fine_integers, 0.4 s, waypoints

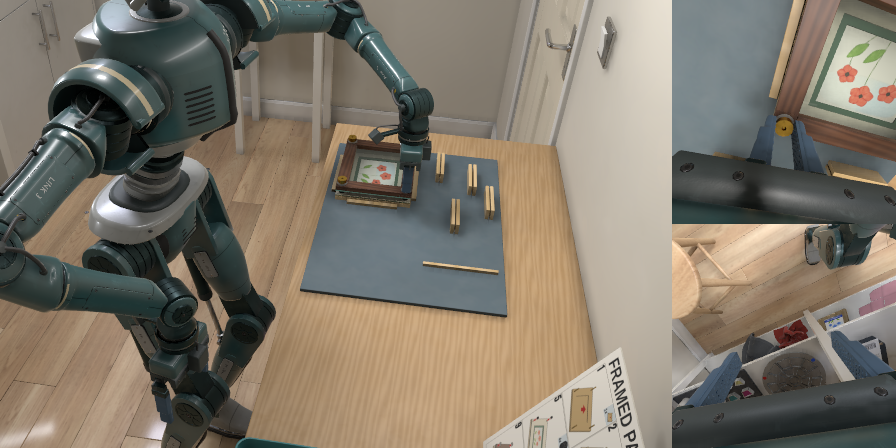R 222 -353 16, 0 -1 -100, 1 100 -1, 110. L 428 330 67, 0 -1 -100, -26 97 -1, 21. Base. Camera 702 -1020 1003, -25 75 -61, 94 34 4
22212,-35250,1583,120,31415,-114,11000,42784,33024,6699,-4046,31152,-89,2064,0,0,0

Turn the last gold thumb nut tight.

22246,-35230,1582,119,31416,-115,11000,42760,33112,6800,6758,30678,22,985,-2,15,0
